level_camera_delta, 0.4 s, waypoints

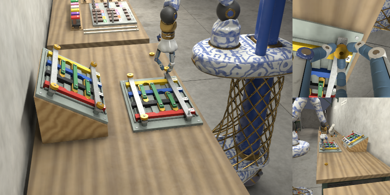R 97 712 1493, 0 100 0, 99 0 -11, 23, tips 0 -18 146, 18 10 146, -17 10 146. Base. Camera 784, 0 51 86, 100 0 0

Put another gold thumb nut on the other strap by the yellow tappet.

R500510500500500500485t500511495i486491493m512492494 B500500500
